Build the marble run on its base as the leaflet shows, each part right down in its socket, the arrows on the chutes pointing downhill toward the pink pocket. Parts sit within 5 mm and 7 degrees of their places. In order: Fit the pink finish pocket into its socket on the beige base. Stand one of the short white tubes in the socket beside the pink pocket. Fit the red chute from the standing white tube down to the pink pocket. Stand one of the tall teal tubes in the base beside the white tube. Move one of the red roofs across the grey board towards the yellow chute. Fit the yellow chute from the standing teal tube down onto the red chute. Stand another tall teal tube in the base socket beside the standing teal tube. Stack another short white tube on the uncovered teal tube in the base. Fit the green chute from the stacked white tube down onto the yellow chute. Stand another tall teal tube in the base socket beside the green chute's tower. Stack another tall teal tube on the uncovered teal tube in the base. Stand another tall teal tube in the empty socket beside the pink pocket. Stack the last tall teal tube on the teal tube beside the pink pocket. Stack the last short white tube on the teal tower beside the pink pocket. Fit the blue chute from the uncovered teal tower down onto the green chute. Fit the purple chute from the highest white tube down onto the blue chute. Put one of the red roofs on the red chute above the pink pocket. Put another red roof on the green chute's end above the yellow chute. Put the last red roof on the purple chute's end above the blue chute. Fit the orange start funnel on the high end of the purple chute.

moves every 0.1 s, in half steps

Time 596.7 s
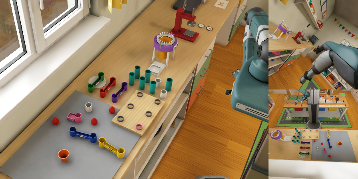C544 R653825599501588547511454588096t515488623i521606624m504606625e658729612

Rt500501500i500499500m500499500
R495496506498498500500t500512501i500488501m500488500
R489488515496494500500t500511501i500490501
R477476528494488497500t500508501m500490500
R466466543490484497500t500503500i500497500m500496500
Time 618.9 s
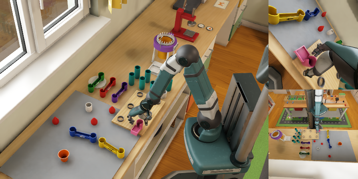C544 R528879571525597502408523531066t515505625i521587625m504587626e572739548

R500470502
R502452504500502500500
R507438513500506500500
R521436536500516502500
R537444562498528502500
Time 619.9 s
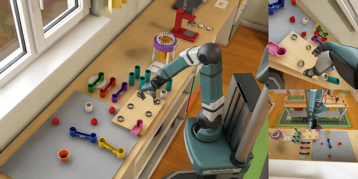C544 R541857594520598492424520562066t515506625i521587626m504588625e593731542

R556482591500536504500
R558488596500536504500
R559492598500536504500
R559500598500536504500
R560508596502534504500
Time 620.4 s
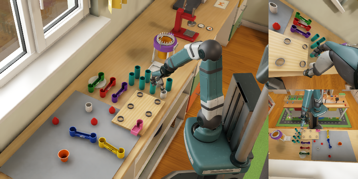C544 R555854619511598486451518585066t515506625i521587626m504588625e595733549

R560522594502530504500
R556536587502528504500
R546550570502522504500
R534558551502516502500
R522552528
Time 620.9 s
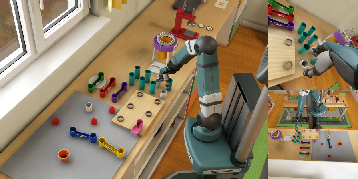C544 R565863636505599484468517593066t515506625i521587626m504588625e594739565

R511538513
R506522503502500500500
R502512500
R502506500
hold
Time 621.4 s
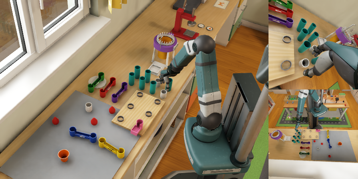C544 R566869638505599485469516594066t515506625i521587626m504588625e593742570

R500500500
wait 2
R500514500t500504500i500496500m500495500
R500532500
R500548502t500504500i500496500m500495500
R498554502t500504500i500495500m500495500
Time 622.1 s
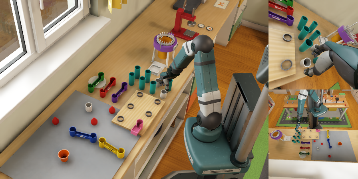C544 R566875638505599485469516594059t515509625i521584626m505583626e591745574

R500552500t500504500i500495500m500495500
R500544500i500495500m500495500
R500530500t500504500i500495500m500495500
R500518500t500504500i500495500m500495500
R500508500t500504500i500495500m500495500
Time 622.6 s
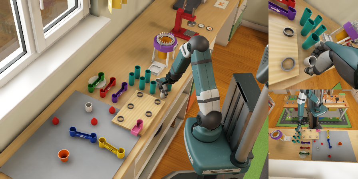C544 R566885638505599485469516594048t515514625i521577626m505577626e589751581

Rt500504500i500494500m500495500
Rt500504500i500494500m500494500
Rt500505500i500494500m499494500
Rt500505500i500494500m499494500
Rt500501500i500494500m500494500
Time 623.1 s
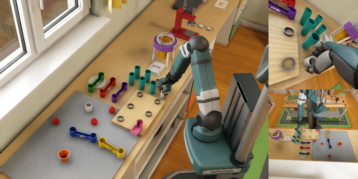C544 R566885638505599485469516594034t515519625i521569626m504568626e589751581

Rt500504499i500497499m500499499
Rt500512497i500494498m500497498
R500498500t501521496i500490497m500496498
R500486500t501522495i499488496m500494498
R498472498i499487496m501493497
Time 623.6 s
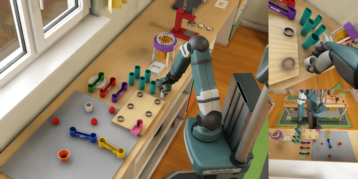C544 R566885638505599485469516594031t515522624i521567625m504567625e589750581

R495450491i499486496m501492497
R490434481500498500500
R476432456500492500500
R460444430498488502500
R449466415498486502500
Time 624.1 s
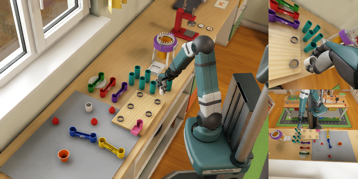C544 R561870629505599485464515592030t515522624i521567625m504567625e591740566

R444486407496482502500
R443500402496480502500
R441506402496478502500
R446510411498480502500
R451510423498482502500
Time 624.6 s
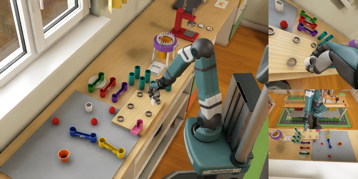C544 R549868608507599484450517585030t515522624i521567625m504567625e588736555

R461506440498486502500
R474502459498490502500
R484502476
R489500487498498500500
hold
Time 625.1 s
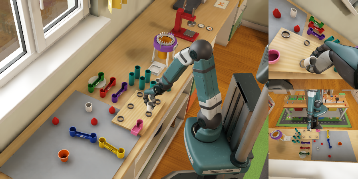C544 R543870596507598484442517579030t515522624i521567625m504567625e586736552

hold
hold
Rt502520495
hold
hold
R500516502502502502500
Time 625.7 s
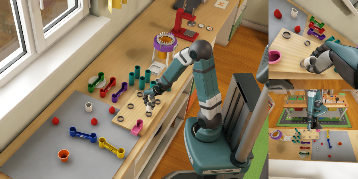C544 R542870596507598484442517579030t515522624i521567625m504567625e586736552

R500532504504502504500
R500536502504502504500
R500528500
R500522500
R500518500
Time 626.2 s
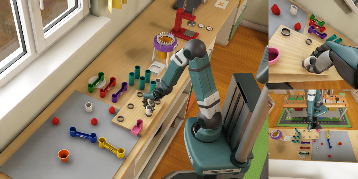C544 R542878597505599485442515580030t515522624i521567625m504567625e581739558

R500516500
R500516500
hold
hold
Rt502516497i499490498m500495499
R500502500t501505499i500497499m500498499
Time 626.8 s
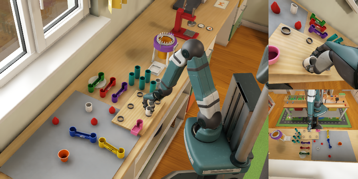C544 R542879597504599486442514580030t516521624i521566625m504566625e579741560

R500500500t500499500i500501500m500501500
R500498500t500497500i500503500m500503500
R500486498t500495500i500505500m500505500
R498474502t500484500i500520500m500516500
R486464517t500479500i500525500m500525500
R471460536t499485500i500520500m500521500
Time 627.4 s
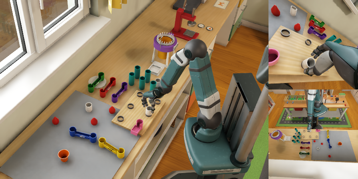C544 R541875598504599485442514580061t516506625i521584626m504582625e582738557

R451466556498500500500t500494500
R435474572i500502500
R431482580498502500500
R430486582498502500500
R430488582498502500500
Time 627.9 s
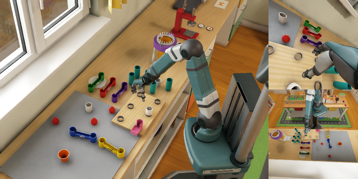C544 R525868616505598483443516580078t516500625i521594626m504594625e577742562

R428490582
R428492582498502500500
R430492582
R432492582498502500500
R432494582498502500500
